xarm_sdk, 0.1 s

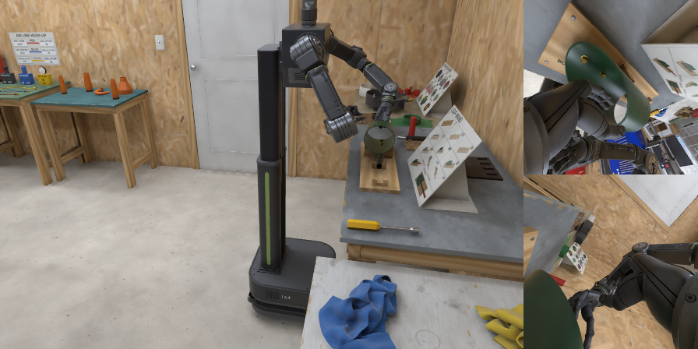R 295 102 1055, 91 41 -7, -39 90 21, 10, tips 12 23 105, 13 55 105, 5 37 63, -8 34 56, -18 33 50. L 400 72 1052, -9 -99 6, 20 5 98, 40, tips 13 -13 104, 17 -66 105, 3 -66 106, -11 -66 102, -23 -68 92. Base. Camera 270 -1672 1595, -23 87 -43, 97 24 -3
right.set_servo_cartesian([295.4, 102.3, 1055.1, 107.9, 77.1, 131.5])
right.set_gripper_position(107)
right.move_thumb(12.2, 23.2, 104.5)
right.move_index(12.7, 55.2, 105.1)
right.move_middle(5.3, 36.7, 62.7)
right.move_ring(-8.3, 33.9, 55.8)
right.move_little(-18.1, 33.0, 50.1)
left.set_servo_cartesian([400.1, 72.1, 1051.8, 86.2, 11.2, -5.9])
left.set_gripper_position(424)
left.move_thumb(12.7, -13.1, 104.4)
left.move_index(17.4, -65.8, 105.0)
left.move_middle(3.3, -65.9, 105.6)
left.move_ring(-10.7, -66.2, 102.2)
left.move_little(-23.2, -67.5, 91.8)
base.move(0.0, 0.0, 0.0)

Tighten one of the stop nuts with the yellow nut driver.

right.set_servo_cartesian([295.4, 101.9, 1055.1, 107.8, 77.1, 131.5])
right.set_gripper_position(111)
right.move_index(12.1, 56.0, 105.3)
right.move_middle(5.2, 36.5, 63.1)
right.move_ring(-8.3, 34.1, 56.1)
right.move_little(-17.7, 33.5, 49.8)
left.set_servo_cartesian([398.2, 61.0, 1051.1, 86.1, 11.6, -5.8])
left.set_gripper_position(422)
left.move_thumb(12.7, -13.2, 104.4)
left.move_index(18.2, -66.1, 105.3)
left.move_ring(-10.8, -66.4, 102.2)
left.move_little(-23.1, -67.9, 91.8)
base.move(-0.1, 0.0, 0.0)
